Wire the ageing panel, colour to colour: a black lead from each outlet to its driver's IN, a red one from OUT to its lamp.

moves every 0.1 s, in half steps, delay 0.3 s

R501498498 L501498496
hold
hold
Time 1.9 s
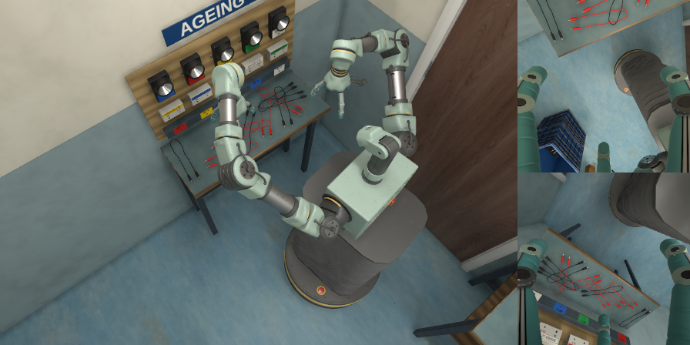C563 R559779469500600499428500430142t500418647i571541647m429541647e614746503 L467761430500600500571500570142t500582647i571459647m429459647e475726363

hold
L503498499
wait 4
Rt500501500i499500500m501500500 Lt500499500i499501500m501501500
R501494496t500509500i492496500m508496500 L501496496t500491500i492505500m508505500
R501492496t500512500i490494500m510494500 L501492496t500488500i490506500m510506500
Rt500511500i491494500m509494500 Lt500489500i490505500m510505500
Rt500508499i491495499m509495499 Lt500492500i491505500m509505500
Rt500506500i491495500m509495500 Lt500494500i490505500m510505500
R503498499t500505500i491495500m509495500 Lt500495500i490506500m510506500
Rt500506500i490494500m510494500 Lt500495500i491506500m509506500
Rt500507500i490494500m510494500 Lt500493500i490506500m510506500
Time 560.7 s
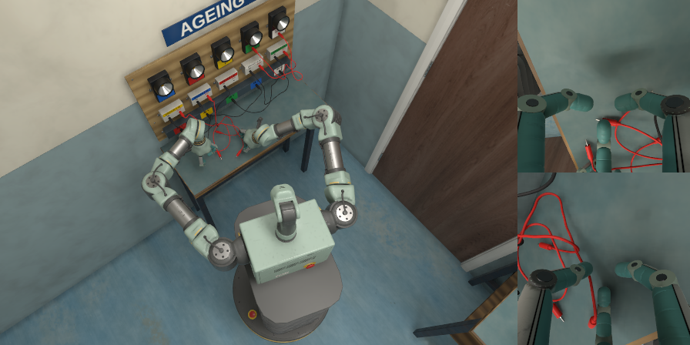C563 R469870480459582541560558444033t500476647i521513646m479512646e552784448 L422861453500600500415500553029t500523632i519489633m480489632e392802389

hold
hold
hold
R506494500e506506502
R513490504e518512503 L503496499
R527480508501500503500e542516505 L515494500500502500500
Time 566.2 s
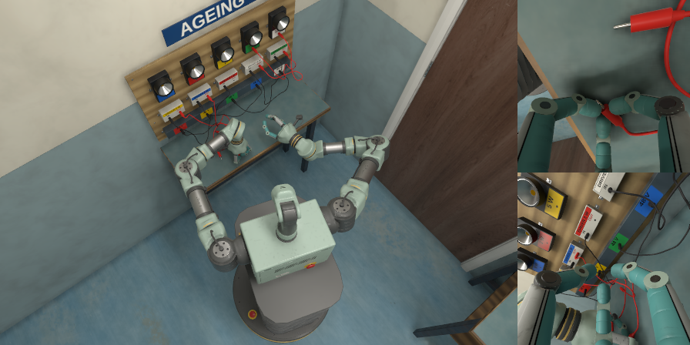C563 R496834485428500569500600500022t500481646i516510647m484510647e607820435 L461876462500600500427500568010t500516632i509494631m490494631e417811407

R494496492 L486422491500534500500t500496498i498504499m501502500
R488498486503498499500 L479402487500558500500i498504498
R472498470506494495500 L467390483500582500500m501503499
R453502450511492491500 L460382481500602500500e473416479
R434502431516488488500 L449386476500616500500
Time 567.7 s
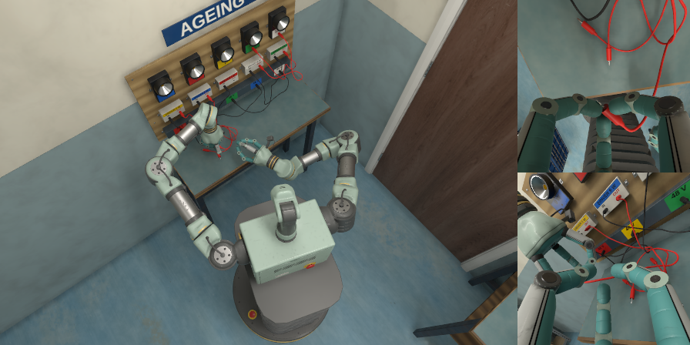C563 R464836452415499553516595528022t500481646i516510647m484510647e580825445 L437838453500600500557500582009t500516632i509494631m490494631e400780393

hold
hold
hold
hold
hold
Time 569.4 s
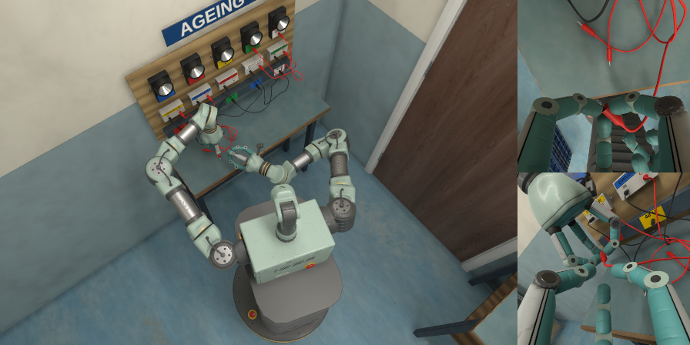C563 R456836445414505550524591533024t500480646i518510647m483510647e567822448 L437838453499600500558500581009t500516632i509495632m490494632e400779393

R451496522
R461496517
R471496512t500503500i496498500m504498500
R481498507t500504500i496497500m505497500
R489502501t500504500i496497500
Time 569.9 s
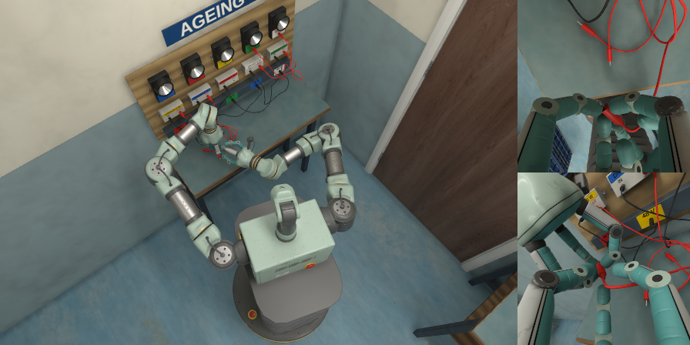C563 R446835451415511552530591530026t500479646i518511647m482510647e558817449 L437838453499600500559500581009t500516632i509495632m490494632e400779393

R495504496t500504501i495497500m500500499
R499504496t500504500i495497500
Rt500505500i495498500
Rt500506500i495497500
Rt500505500i495497500
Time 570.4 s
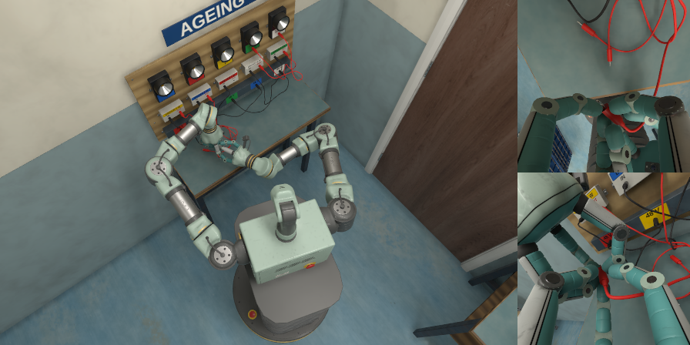C563 R444836451415511552530591530015t500485647i512507647m485508646e556818449 L437838453499600500558500581009t500516632i509495632m490495632e400779393

Rt500506499i499500499
Rt500503498i495497497m503498499
Rt500506496i491495494m507496497
Rt500508495i487493492m511494495
Rt500505497i492495495m506497497
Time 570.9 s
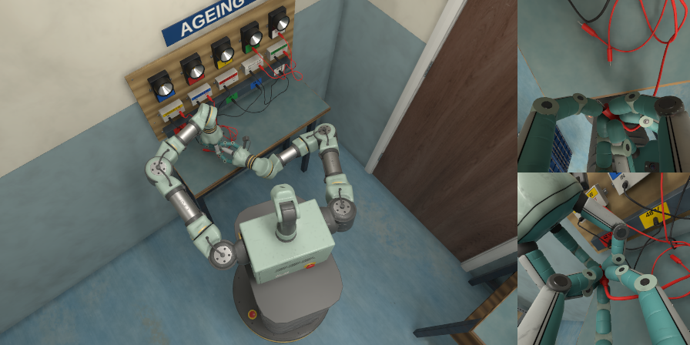C563 R444836451415511552530591530010t500490647i510505647m485509646e556818449 L437838453499600500558500581009t500516632i509495632m489494632e400779393

Lt500493495i498505497
Rt500503498i494497497m504498498
Rt500502499i498499499m501499499
Rt500499500i500501500m499500500
Rt500498500i502501500m498501500
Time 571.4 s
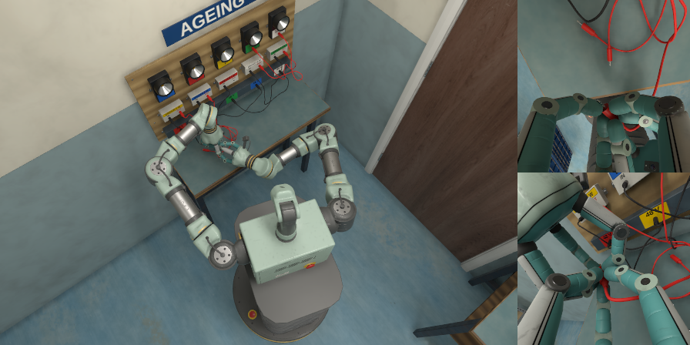C563 R444836451415511552530591530007t500490646i509504646m486507645e556818449 L437838453499600500559500581009t500515632i509495632m489494632e400779393

Rt500497500i503502500m497502500
Rt500497500
Ri502502500m500501500
Rm502499500
Rt500499500m504498500
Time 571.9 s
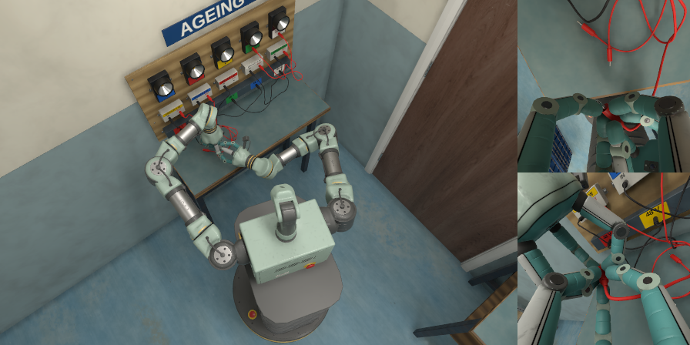C563 R444836451415511552530591530014t500487646i511506646m483509646e556818449 L437838453499600500559500581009t500515632i509495632m489494632e400779393

R501500498
R499502496
hold
Lm502505497
hold
Rt500503500i496498500m502499501
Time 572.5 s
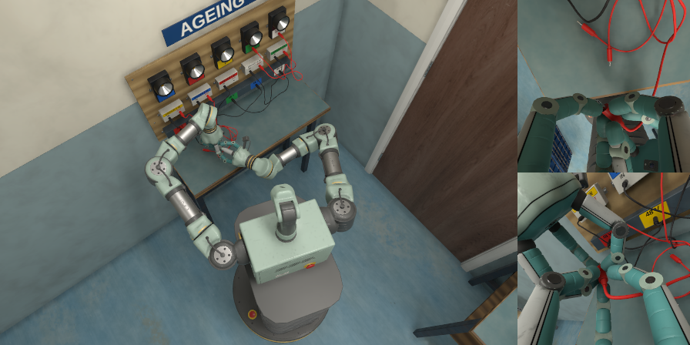C563 R444836451415511552530591530013t500486646i512507646m487507646e556818449 L437838453499600500559500581009t500515632i509495632m490494632e400779393

Rt500504500
Ri496498500m503499501
Rt500499500i499500500m504498500
Rt500502499i497498498m502499499
Rt500506497i493496496m506497496
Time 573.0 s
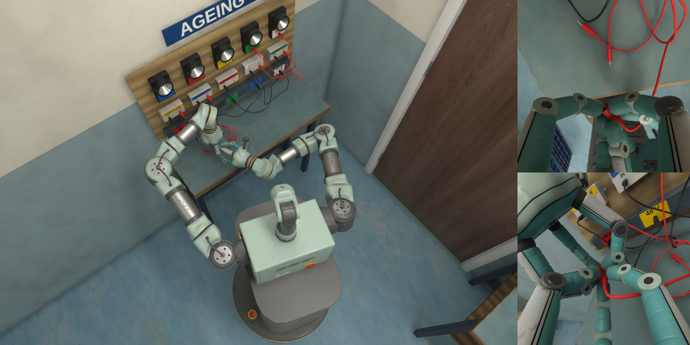C563 R443837451415511552530591530010t500487647i511506647m488507647e556819449 L437838453499600500559500581009t500515632i509495632m490494632e400779393

Rt500510496i489494494m509495494
Rt500510495i488493493m510494494
hold
Rt500509496i489494494
hold
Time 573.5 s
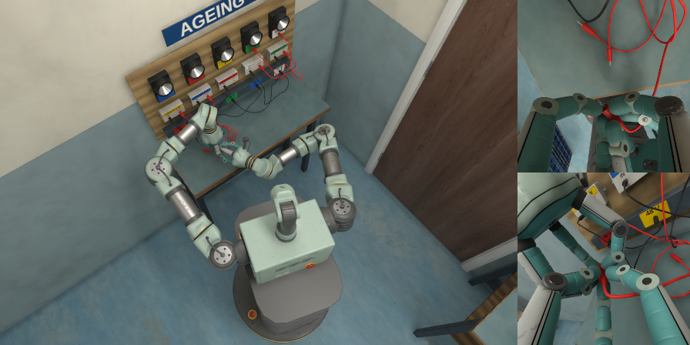C563 R443837451415511552530591530008t500487646i510505647m490506646e556819449 L437838453500600500559500581009t500515632i509495632m490494632e400779393

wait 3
Lt500497498i499502499m501503499
Lt500501500i499500500m501500500
Lt500502500i501499500m499499500
Lt500503500i503499500m497499500
Ri490493494 Lt500503499i504498499m496499499
Rt500506497i494494496m506496497 Lt500506500i509495500m492497499
Lt500504500m491496499
